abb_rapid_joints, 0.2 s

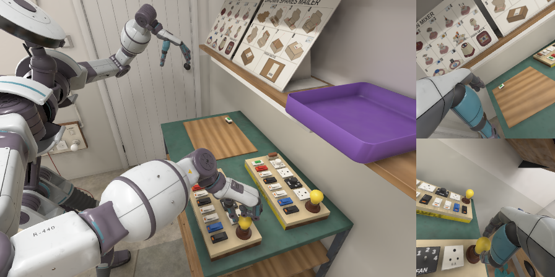R joints 110 82 -99 119 40 -67 80, 661 -498 125, 10 -6 -99, 86 -49 12, 21, tips 16 30 153, 28 86 155, 8 56 87. L joints 87 62 -28 123 70 -105 44, 610 330 412, 0 0 -100, -100 0 0, 119, tips 22 14 152, 30 -130 154, 6 -130 154. Torso joints 481. Base. Camera 431 -898 727, 23 80 -55, 96 -29 -2
T_ROB_R: MoveAbsJ [109.5,82.0,-98.7,118.6,39.9,-66.6,80.1], vmax, fine, tool0;
T_ROB_R: g_MoveTo 20.7;
T_ROB_R: Set_thumb [15.6,30.0,152.9];
T_ROB_R: Set_index [27.9,86.1,154.9];
T_ROB_R: Set_middle [8.4,56.1,86.8];
T_ROB_L: MoveAbsJ [87.0,61.6,-27.6,123.2,70.0,-105.3,43.8], vmax, fine, tool0;
T_ROB_L: g_MoveTo 119.0;
T_ROB_L: Set_thumb [21.5,13.7,151.9];
T_ROB_L: Set_index [29.9,-129.6,153.6];
T_ROB_L: Set_middle [5.8,-130.1,154.5];
Set_torso [480.7];
Set_base [0.0,0.0,0.0];

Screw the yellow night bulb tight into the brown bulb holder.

T_ROB_R: MoveAbsJ [109.5,82.0,-98.7,118.7,39.8,-66.6,80.2], vmax, fine, tool0;
T_ROB_R: g_MoveTo 7.1;
T_ROB_R: Set_thumb [22.6,29.0,152.9];
T_ROB_R: Set_index [22.9,86.1,154.9];
T_ROB_R: Set_middle [8.4,56.1,86.2];
